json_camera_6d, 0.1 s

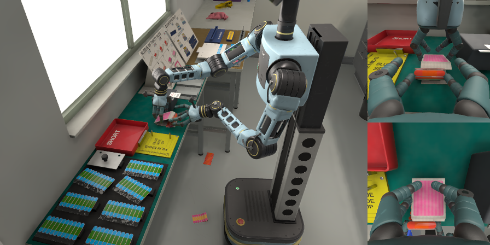R -119 -37 1446, -6 79 62, 22 -59 78, 16, tips 19 -20 128, 19 12 126, -19 40 131, -19 -42 131. L -40 -30 1406, -92 15 37, 22 -59 77, 98, tips 19 57 131, 19 -58 131, -19 -37 131, -19 40 132. Base. Camera 1675, -3 -80 -60
{"right": {"position": [-0.119, -0.037, 1.446], "rotation": [-0.974, -0.178, 0.138, 0.218, -0.592, 0.776], "gripper": 0.016, "thumb": [0.019, -0.020, 0.128], "index": [0.019, 0.012, 0.126], "middle": [-0.019, 0.040, 0.131], "ring": [-0.019, -0.042, 0.131]}, "left": {"position": [-0.040, -0.030, 1.406], "rotation": [-0.334, -0.791, -0.513, 0.218, -0.595, 0.774], "gripper": 0.098, "thumb": [0.019, 0.057, 0.131], "index": [0.019, -0.058, 0.131], "middle": [-0.019, -0.037, 0.131], "ring": [-0.019, 0.040, 0.132]}, "base": [0.000, 0.000, 0.000]}

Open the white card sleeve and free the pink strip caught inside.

{"right": {"position": [-0.119, -0.037, 1.447], "rotation": [-0.975, -0.176, 0.136, 0.215, -0.593, 0.776], "gripper": 0.016, "thumb": [0.019, -0.020, 0.128], "index": [0.019, 0.012, 0.126], "middle": [-0.019, 0.013, 0.126], "ring": [-0.019, -0.013, 0.126]}, "left": {"position": [-0.042, -0.026, 1.399], "rotation": [-0.334, -0.791, -0.512, 0.217, -0.593, 0.775], "gripper": 0.099, "thumb": [0.019, 0.057, 0.131], "index": [0.019, -0.057, 0.131], "middle": [-0.019, -0.029, 0.131], "ring": [-0.019, 0.029, 0.131]}, "base": [0.000, 0.000, 0.000]}
